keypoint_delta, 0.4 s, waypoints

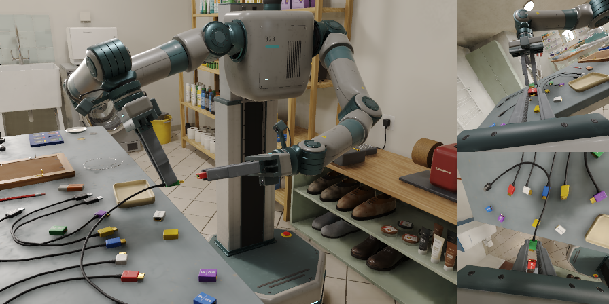R -124 300 753, 42 90 -13, -37 30 88, 19. L -42 308 793, -91 0 -42, -40 31 87, 21. Camera 418, 0 31 95, 100 1 0

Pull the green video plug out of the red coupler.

R474526444478511509501496480 L500500500508494481491507518
